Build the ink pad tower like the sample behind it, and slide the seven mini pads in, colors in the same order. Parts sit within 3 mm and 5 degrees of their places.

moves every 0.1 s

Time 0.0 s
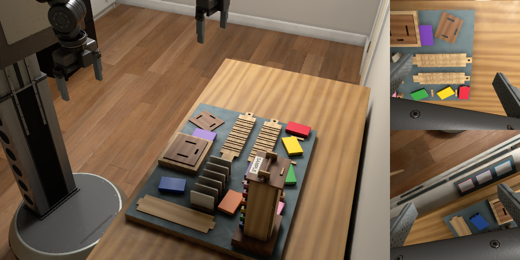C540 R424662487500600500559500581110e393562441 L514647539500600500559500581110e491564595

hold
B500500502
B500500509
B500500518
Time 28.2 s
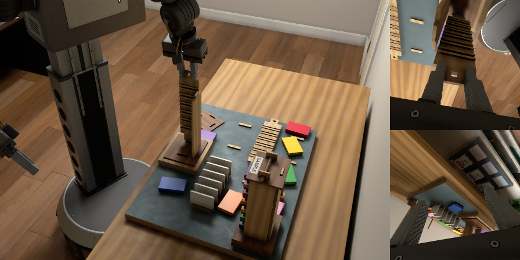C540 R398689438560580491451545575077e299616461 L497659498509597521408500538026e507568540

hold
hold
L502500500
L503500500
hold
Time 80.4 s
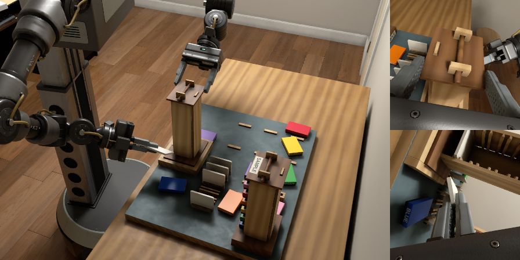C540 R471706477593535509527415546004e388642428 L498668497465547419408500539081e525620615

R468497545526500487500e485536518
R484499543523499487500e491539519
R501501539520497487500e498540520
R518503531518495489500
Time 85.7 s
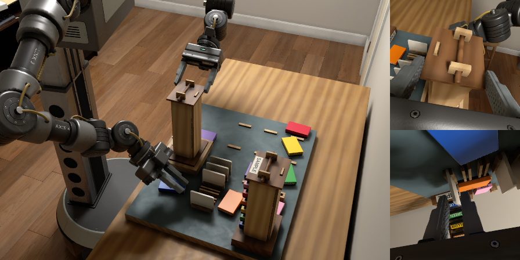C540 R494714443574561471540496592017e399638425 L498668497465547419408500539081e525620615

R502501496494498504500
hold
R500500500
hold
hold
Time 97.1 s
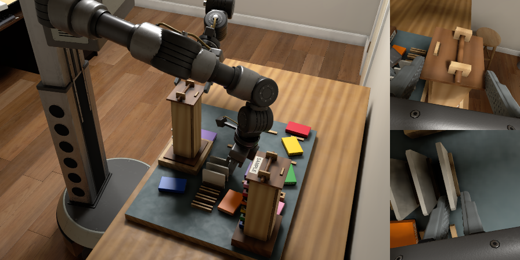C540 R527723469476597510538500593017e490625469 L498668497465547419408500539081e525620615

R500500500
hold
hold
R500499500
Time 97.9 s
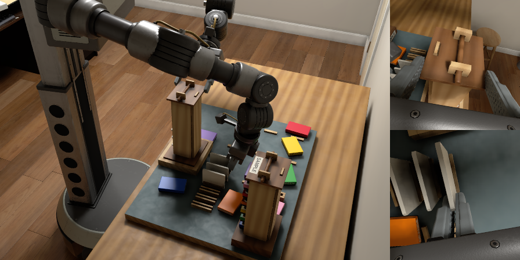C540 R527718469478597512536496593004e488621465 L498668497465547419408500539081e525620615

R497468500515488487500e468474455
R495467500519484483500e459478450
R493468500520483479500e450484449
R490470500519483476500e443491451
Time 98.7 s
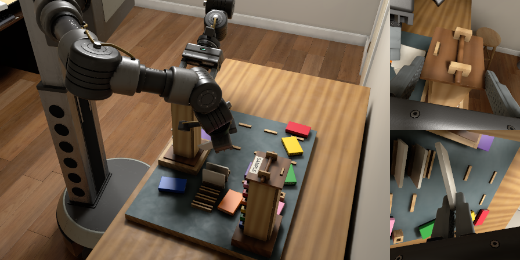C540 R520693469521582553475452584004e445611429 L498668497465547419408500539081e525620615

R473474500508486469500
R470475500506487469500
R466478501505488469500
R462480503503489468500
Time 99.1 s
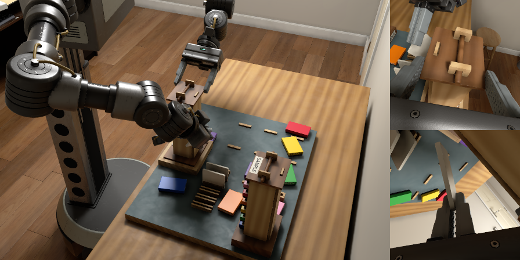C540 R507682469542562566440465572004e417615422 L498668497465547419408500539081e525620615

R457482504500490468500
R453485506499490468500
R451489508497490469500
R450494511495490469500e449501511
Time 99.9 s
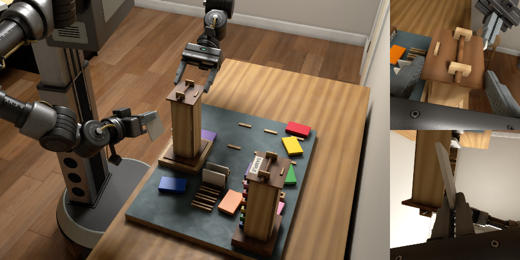C540 R470677479560524576422542547004e376616427 L498668497465547419408500539081e525620615

R479514524486491470500e513498495
R487516526485492469500e528502491
R495517526485494470500e537510490
R502517526486495469500
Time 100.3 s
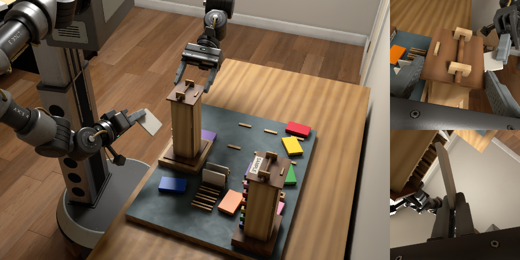C540 R463684489560514579445579527004e385617424 L498668497465547419408500539081e525620615

R508515526486496469500
R513514525486498470500e536530498
R513512521488500475500e527528501
R512509516491500480500e520525503
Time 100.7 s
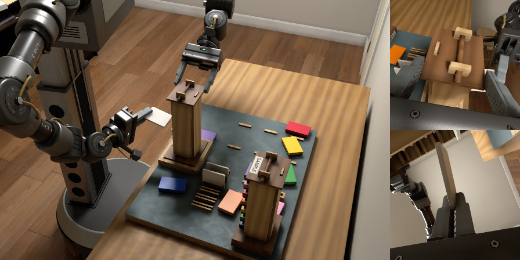C540 R468690499560504580482598508004e400629423 L498668497465547419408500539081e525620615

R511506512493501484500
R509505509495501488500
R505502505497501494500
R501501502499500498500
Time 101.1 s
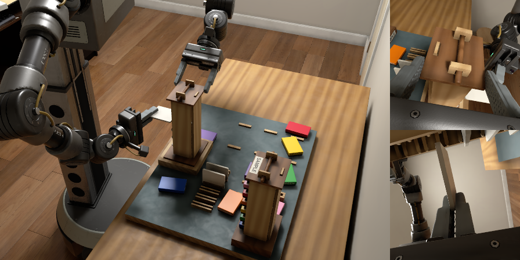C540 R471692503562500579500600500004e405635424 L498668497465547419408500539081e525620615

hold
hold
R500499500
hold
hold
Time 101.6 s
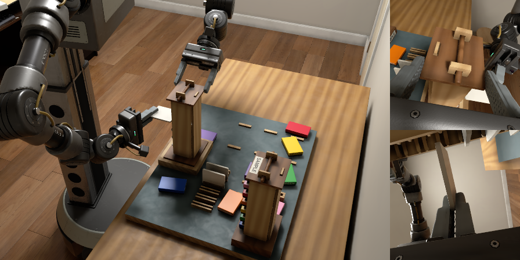C540 R471692503561500579500600500004e405635424 L498668497465547419408500539081e525620615

R501499500
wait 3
R500500500
hold
R502500499
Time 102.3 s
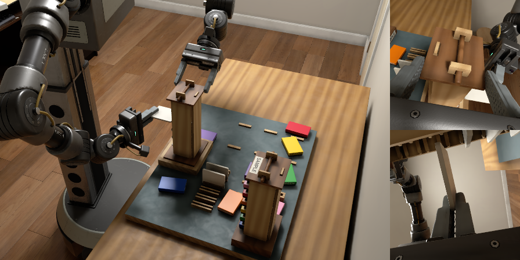C540 R472692502561500579500600500004e405635424 L498668497465547419408500539081e525620615

R504500498
R507500497
R509500497
R514500495
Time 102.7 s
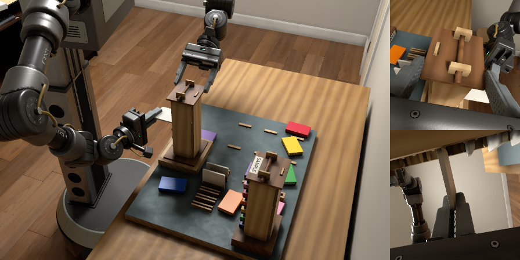C540 R475692501561500579500600500004e406635424 L498668497465547419408500539081e525620615

R519500492
R522500491
R522499491
R520499492
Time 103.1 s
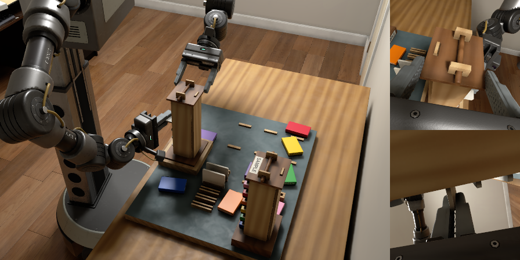C540 R484692497561500579500600501004e410636424 L498668497465547419408500539081e525620615

R515499494
R508500497
hold
hold
hold
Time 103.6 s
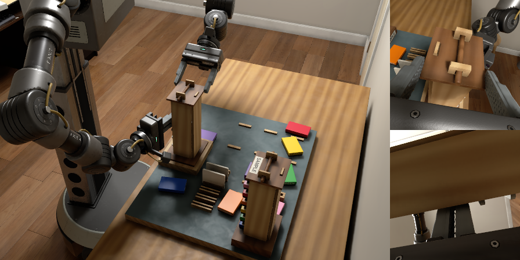C540 R487692496561500579500600500004e411637424 L498668497465547419408500539081e525620615

hold
R500500500
R499501500
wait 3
R500500501500500500510
hold
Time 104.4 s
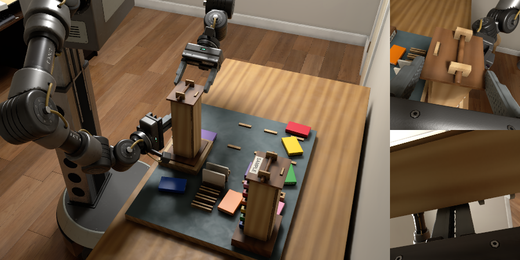C540 R487692496561500579500600500008e411637424 L498668497465547419408500539081e525620615

R500500500
hold
R497500499
R492500496
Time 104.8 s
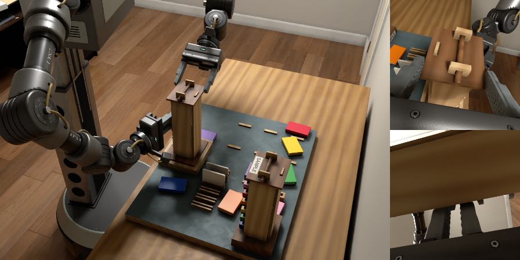C540 R486692496561500579500600500014e411637424 L498668497465547419408500539081e525620615

R484500491
R476500487
R476501485502501505500
R483504482506502513500
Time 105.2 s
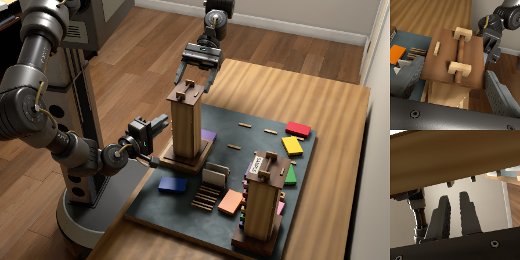C540 R478692491562501579497600501014e405634423 L498668497465547419408500539081e525620615

R494507481510503521500
R504509482514505526500
R511509482515506529500
R514509483515506530500
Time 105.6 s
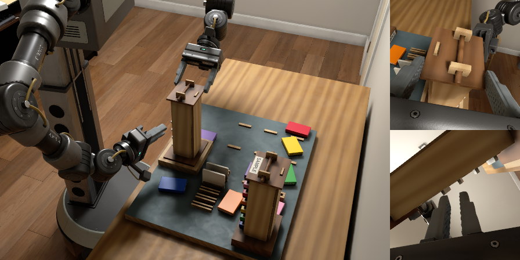C540 R478696483565509575464591520014e402631423 L498668497465547419408500539081e525620615

R516507484516506530500
R517507485515507531500
R519506485514507531503
R520506486514508531500
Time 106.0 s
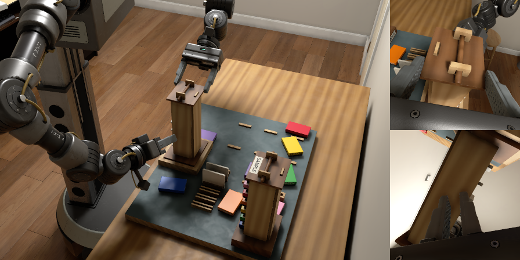C540 R486699476565522572433561542014e402628423 L498668497465547419408500539081e525620615

R520505487513508531500
R520505487512509531500e508492498
R520504487511510531500
R521504488509511532500
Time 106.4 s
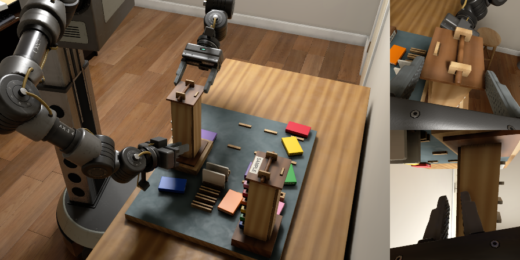C540 R494701471562537569422518560017e406626422 L498668497465547419408500539081e525620615

R520505489508511532500
R521504489506512532500
R520504489504514532500
R520504489502515531500
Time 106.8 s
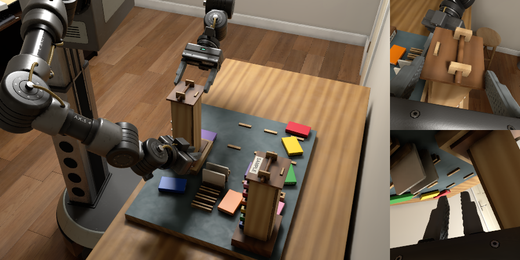C540 R503703466552557564435478573017e413625422 L498668497465547419408500539081e525620615

R519505490500516531500
R519505491498516530500e540493504
R519505491495517529500
R519505490493518529500
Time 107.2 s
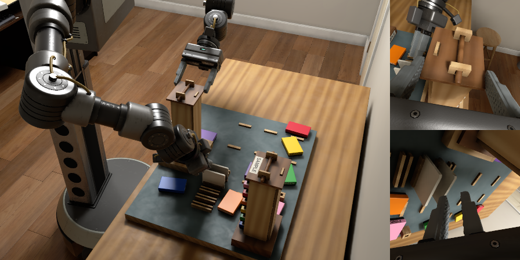C540 R511705461537577552468458585017e428623424 L498668497465547419408500539081e525621615

R517506491490519528500
R516507491488519526500
R516507492486519524500
R516507492483519523500
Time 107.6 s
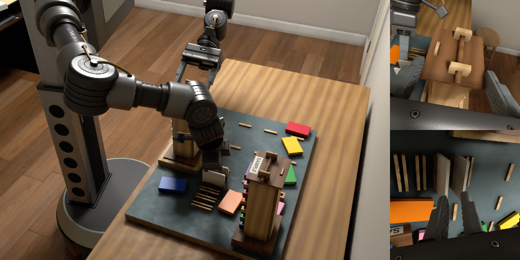C540 R518707457515594531508467594017e450619431 L498668497465547419408500539081e526620615

R514507493483518520500
R511506495484515516500
R507505496487511512500e537493529
R504504497490508509500e529492525
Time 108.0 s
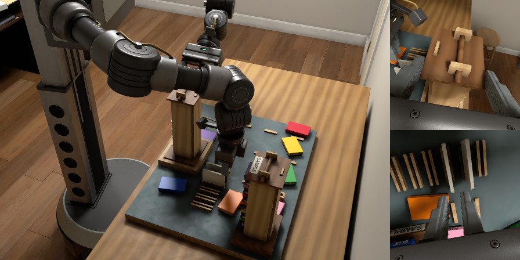C540 R523710455496600508534493594017e469617444 L498668497465547419408500539081e525620615

R502502498494505505500e518495515
R501501499
hold
hold
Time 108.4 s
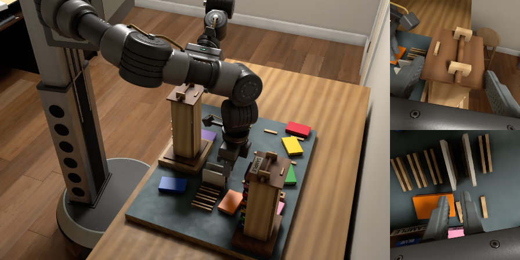C540 R523710454492600503539500592017e474616447 L498668497465547419408500539081e525620615

hold
R499507501500499500500
R499514502
R498521501
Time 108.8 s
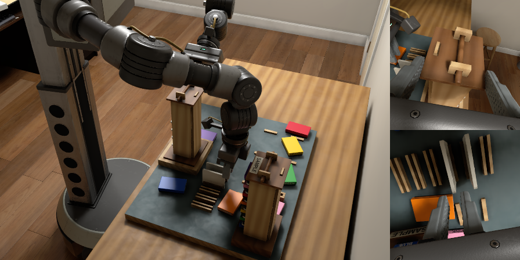C540 R523713454492600503538500592017e474618448 L498668497465547419408500539081e525620615

R498525501
R498524501
R499517501
R500508501
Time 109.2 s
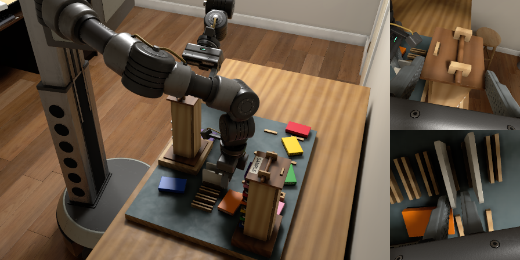C540 R523722455492600504538500592017e475624449 L498668497465547419408500539081e525620615

R499503501500500500483
hold
hold
R500499500
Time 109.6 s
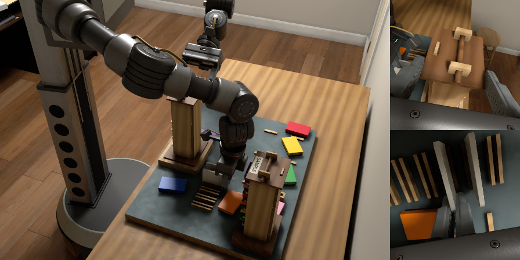C540 R522723455492600504538500592005e475624449 L498668497465547419408500539081e525620615

hold
hold
R500499500
R500494500
R499488500501499500500
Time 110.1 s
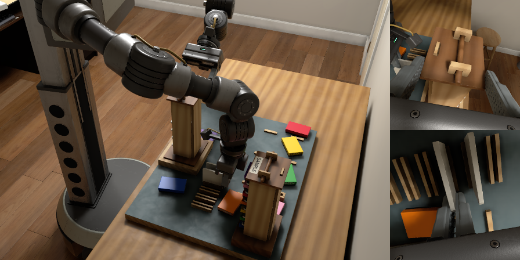C540 R523721455492600504538500593004e475624449 L498668497465547419408500539081e525620615

R496482499502495498500e491485489
R492478498504489496500
R485479496506482492500
R479483495508476489500
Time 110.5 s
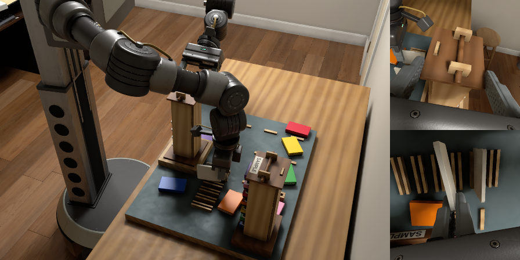C540 R518713454499600509519491598004e467617442 L498668497465547419408500539081e525620615

R474486497509473487500
R472487499508472486500
R472488502507472485500
R472489505507473484500e447497478
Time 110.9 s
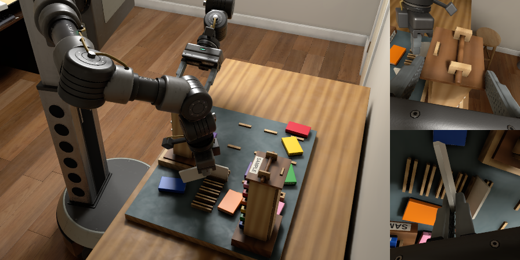C540 R507708453513597522476482595004e446615429 L498668497465547419408500539081e526620615

R471489508507473483500e446498482
R471489510506473482500
R471489511505474480500
R472489514505475479500
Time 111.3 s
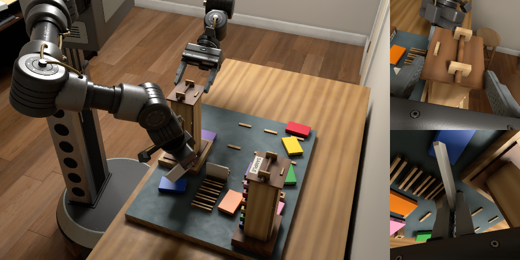C540 R495704458528589537438487577004e423615422 L498668497465547419408500539081e525620615

R471489516505475478500
R472489518505476478500
R472489521505477477500
R472488523504478476500
